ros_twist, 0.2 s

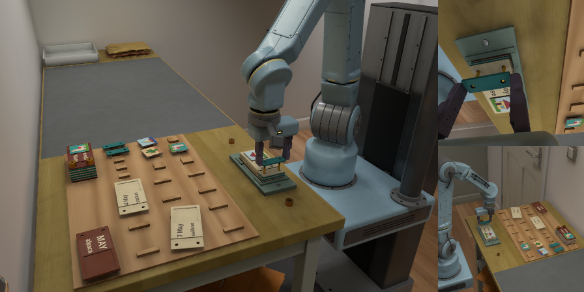R 355 120 850, 1 0 -100, 100 0 1, 58. Camera 714 749 1247, -34 -83 -45, -92 38 -1

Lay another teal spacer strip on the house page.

twist: {linear: {x: 0.000, y: 0.000, z: -0.022}, angular: {x: 0.00, y: 0.00, z: 0.00}}
gripper: {position: 0.054}
